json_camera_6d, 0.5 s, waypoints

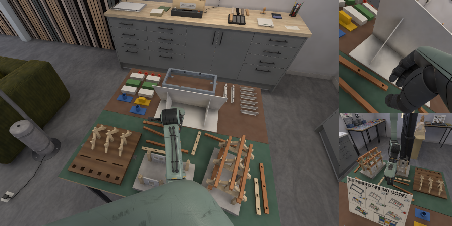R 23 64 924, 1 62 78, 27 -76 60, 28, tips 19 32 149, 30 80 150, 9 80 150, -13 48 80. Base. Head 72 50. Camera 857, 0 -64 -76
{"arm": {"position": [0.023, 0.064, 0.924], "rotation": [-0.963, -0.204, 0.176, 0.269, -0.757, 0.595], "gripper": 0.028, "thumb": [0.019, 0.032, 0.149], "index": [0.030, 0.080, 0.150], "middle": [0.009, 0.080, 0.150], "ring": [-0.013, 0.048, 0.080]}, "base": [0.000, 0.000, 0.000], "head": [1.252, 0.869]}

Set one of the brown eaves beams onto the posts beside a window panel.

{"arm": {"position": [-0.053, 0.046, 1.031], "rotation": [-0.969, -0.189, 0.157, 0.246, -0.756, 0.606], "gripper": 0.028, "thumb": [0.019, 0.032, 0.149], "index": [0.030, 0.080, 0.150], "middle": [0.009, 0.080, 0.150], "ring": [-0.013, 0.048, 0.080]}, "base": [0.000, 0.000, 0.000], "head": [1.249, 0.869]}
